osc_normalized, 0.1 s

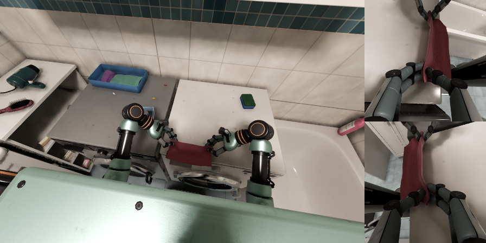R 372 -81 887, -9 67 -74, 98 -6 -18, 0, tips 0 -7 142, 12 10 146, -12 9 144. L 378 94 887, -11 -68 -73, -99 -1 16, 0, tips 0 8 143, 12 -9 146, -12 -10 144. Base. Head 9 57. Camera 121 10 1487, 53 8 -84, 15 -99 0

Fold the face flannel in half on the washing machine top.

[0.088, 0.000, -0.017, -0.007, 0.021, 0.010, 1.00, 0.000, 0.000, 0.000, 0.000, 0.000, 0.000, 0.000, 0.000, 0.000, 0.088, -0.004, -0.017, 0.003, 0.018, -0.002, 1.00, 0.000, 0.000, 0.000, 0.000, 0.000, 0.000, 0.000, 0.000, 0.000, 0.000, 0.000, 0.000, 0.000, 0.000]
